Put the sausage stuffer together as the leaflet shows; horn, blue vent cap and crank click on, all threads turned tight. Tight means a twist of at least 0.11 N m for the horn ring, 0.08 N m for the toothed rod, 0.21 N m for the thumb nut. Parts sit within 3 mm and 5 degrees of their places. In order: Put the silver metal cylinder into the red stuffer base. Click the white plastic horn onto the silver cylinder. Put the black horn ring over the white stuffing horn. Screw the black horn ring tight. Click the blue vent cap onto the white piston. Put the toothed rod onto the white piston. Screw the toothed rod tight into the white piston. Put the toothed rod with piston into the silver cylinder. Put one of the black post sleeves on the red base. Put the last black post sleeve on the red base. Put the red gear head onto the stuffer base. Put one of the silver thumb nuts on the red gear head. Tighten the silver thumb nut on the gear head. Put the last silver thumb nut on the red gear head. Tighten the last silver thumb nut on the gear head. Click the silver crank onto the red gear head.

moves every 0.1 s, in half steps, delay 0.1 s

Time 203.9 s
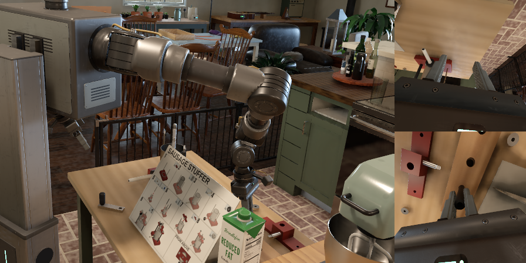C521 R553684546519598490453500412016e549569512 L400671638545587521458500591056e323607675

R500448500
R500432500
R492424515499492502500
R479424537499480504500
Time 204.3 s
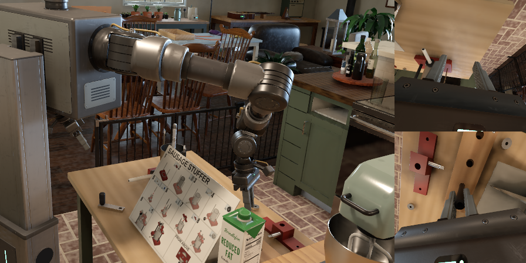C521 R552673546518598491455500411016e549564508 L400671638545587521458500591056e323607676

R464430564498464507500e509470537
R452438585498454507500e512472563
R445444597498448507500
R443448600500446508500
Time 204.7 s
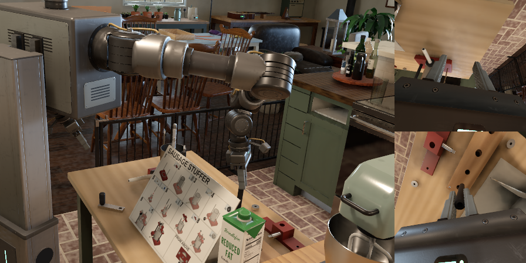C521 R544660561516598495481498402016e551559517 L400671638546587521457500591056e323607676

R445446597500446508500
R445446597500448506500
R443446598502446506500e497466590
R443448598502446506500
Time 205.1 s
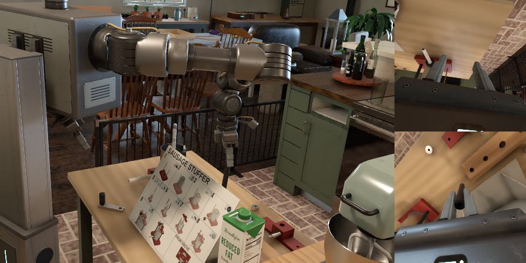C521 R534650579513599500516498401016e552554533 L400671638545587521458500591056e323607676

R443446600501446504500
R443446600501446504500
R445446597503448503500e475452588
R445446597505448503500e472440583
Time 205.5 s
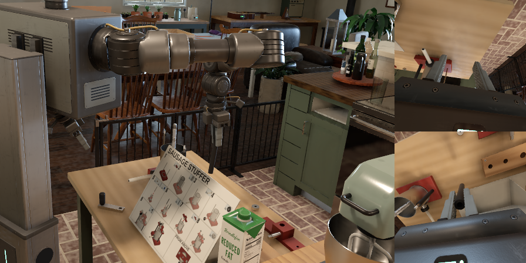C521 R523640599509599505550500413016e549546550 L400671638545587521458500591056e323607676

R445446597504446501500e468442582
R445446597504446501500
R445446597504446501500
R445446597504446499500
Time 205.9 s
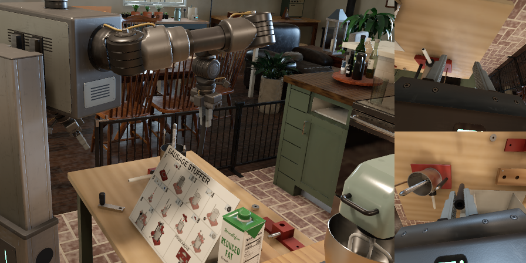C521 R513629617506599510577502436016e542537566 L399671638546587521458500591056e323607676

R445444597506446498500
R445446597508448498500
R445446597508448498500e451462560
R445446597507448496500
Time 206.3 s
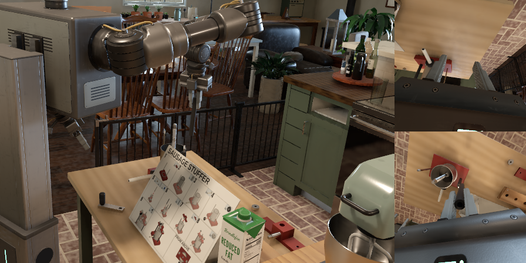C521 R502619636503599516594502467016e534531578 L400671638545587521458500591056e323607676

R438454597507450496500
R432470597507456496500
R426496590506466498500
R419524582504478499500
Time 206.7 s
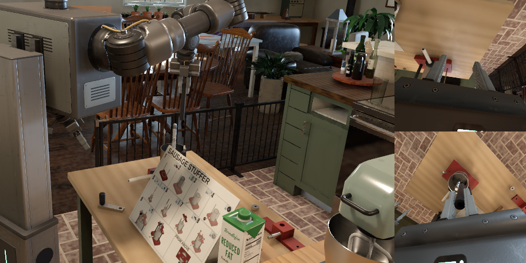C521 R490613654500598520600501497016e521527592 L399671638545587521458500591056e323607676

R423548566502490499500
R431560551
R452560535
R476552517
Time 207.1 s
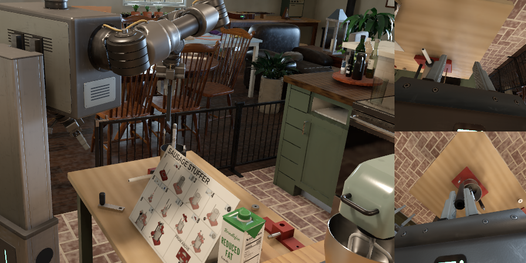C521 R476623665499598520600500502016e510535604 L399671639545587521458500591056e323607676

R495536504
hold
hold
hold
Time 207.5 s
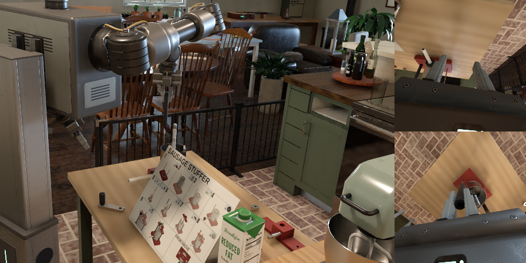C521 R476628666499598521600501501016e509538605 L400671638545587521458500591056e323607676

hold
R500500500
R499504498
R501508498
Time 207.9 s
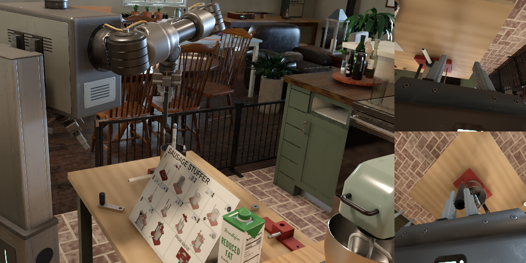C521 R475628666499598521600500501016e509538605 L399671638546587521458500591056e323607676

R499512496e498498501
R499512496501500498500e495500504
R497510497
R498510499
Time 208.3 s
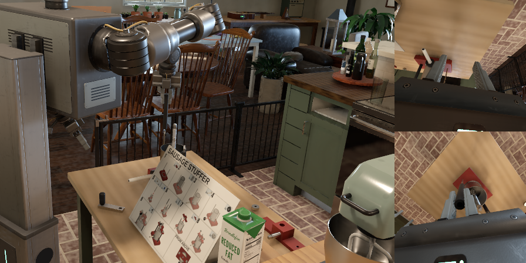C521 R475630665500598521600499501016e509539605 L399671638545587521458500591056e323607676

R499512498
R502514499
R502512499
R500510500
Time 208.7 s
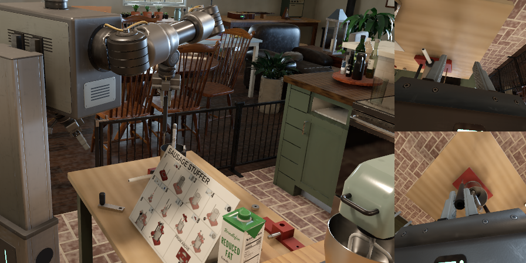C521 R475633665500598521600500501016e509540606 L400671638545587521458500591056e323607676

hold
hold
R500500500
hold
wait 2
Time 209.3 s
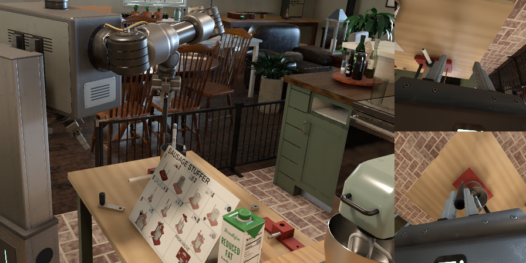C521 R475633665500598521600499501016e509541606 L400671638545587521458500591056e323607676

R499516498
R499532498
R499548498
R502552499
R500558500
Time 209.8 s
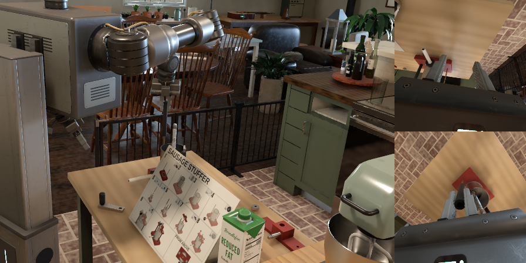C521 R475640665500598521600499501016e509547607 L399671638546587521458500591056e323607676

R500558500
R500558500
R499556498
R499556498498500501500
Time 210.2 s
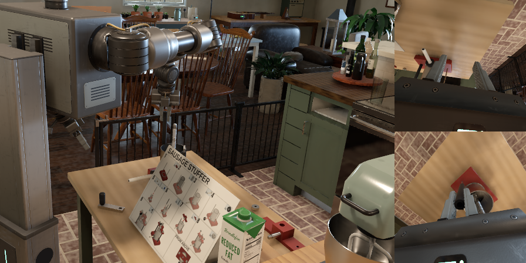C521 R475651665500598521600499501016e508555608 L399671638545587521458500591056e323607676

R499556498
R500558500
R501558498
R499556498
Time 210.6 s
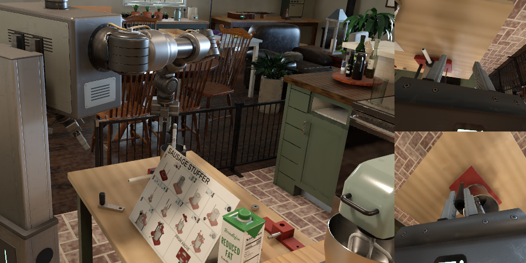C521 R475662665500598521600500501016e506563608 L399671638545587521458500591056e323607676

R499554498
R499550498
R499542498
R499532498
